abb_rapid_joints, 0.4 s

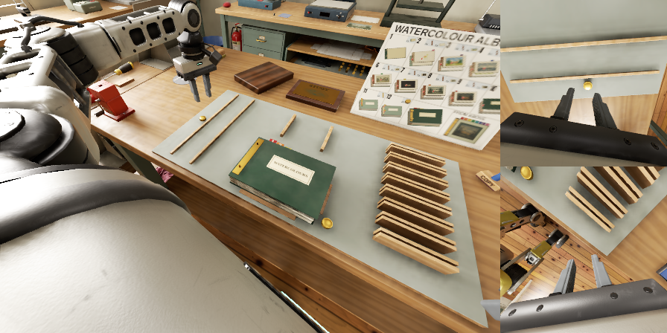R joints 68 61 -59 135 -89 106 12, 310 -218 143, 0 0 -100, 86 -51 0, 30. L joints 79 73 -76 74 86 -93 82, 441 518 111, 0 0 -100, -99 16 0, 35. Torso joints 431. Base. Head 38 52. Camera 99 47 437, 49 38 -79, 62 -79 0
T_ROB_R: MoveAbsJ [68.0,60.8,-58.9,134.9,-89.4,105.7,12.0], vmax, fine, tool0;
T_ROB_R: g_MoveTo 30.1;
T_ROB_L: MoveAbsJ [79.2,73.1,-76.2,74.3,86.1,-92.7,81.7], vmax, fine, tool0;
T_ROB_L: g_MoveTo 34.9;
Set_torso [430.9];
Set_base [0.0,0.0,0.0];
Set_head [38.1,52.0];

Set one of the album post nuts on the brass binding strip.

T_ROB_R: MoveAbsJ [67.9,61.2,-58.8,135.0,-89.3,105.6,11.9], vmax, fine, tool0;
T_ROB_L: MoveAbsJ [79.3,72.7,-76.2,74.2,85.9,-92.9,82.0], vmax, fine, tool0;
Set_base [0.0,0.0,1.5];
